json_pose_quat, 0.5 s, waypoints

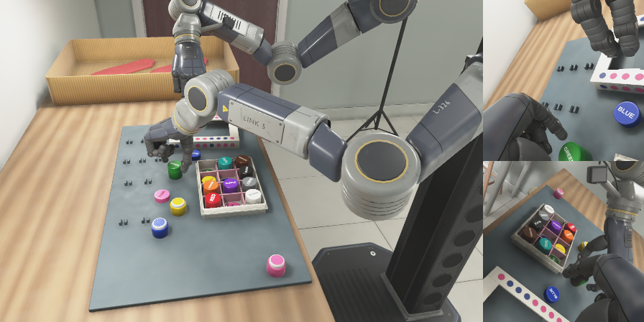R 548 -171 109, 0 7 -100, 1 100 7, 96, tips 15 -12 123, 23 106 124, 6 104 125, -10 40 66, -21 39 59. L 614 -22 47, 2 -2 -100, -71 71 -3, 24, tips 15 -20 124, 15 -74 125, 6 -43 74, -10 -40 65, -22 -40 59. Base. Camera 591 648 513, -15 -80 -57, -99 17 3
{"right": {"position": [0.548, -0.171, 0.109], "rotation": [0.001, -0.004, -0.999, -0.037], "gripper": 0.096, "thumb": [0.015, -0.012, 0.123], "index": [0.023, 0.106, 0.124], "middle": [0.006, 0.104, 0.125], "ring": [-0.010, 0.040, 0.066], "little": [-0.021, 0.039, 0.059]}, "left": {"position": [0.614, -0.022, 0.047], "rotation": [0.007, -0.382, 0.924, -0.014], "gripper": 0.024, "thumb": [0.015, -0.020, 0.124], "index": [0.015, -0.074, 0.125], "middle": [0.006, -0.043, 0.074], "ring": [-0.010, -0.040, 0.065], "little": [-0.022, -0.040, 0.059]}, "base": [0.000, 0.000, 0.000]}

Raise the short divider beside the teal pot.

{"right": {"position": [0.546, -0.148, 0.105], "gripper": 0.065, "thumb": [0.015, 0.008, 0.124], "index": [0.023, 0.082, 0.125], "middle": [0.006, 0.085, 0.125]}, "left": {"position": [0.610, -0.010, 0.080], "rotation": [0.006, -0.368, 0.930, -0.014], "gripper": 0.023, "thumb": [0.015, -0.022, 0.124], "index": [0.015, -0.072, 0.125], "middle": [0.006, -0.044, 0.074], "ring": [-0.010, -0.040, 0.066], "little": [-0.021, -0.039, 0.060]}}
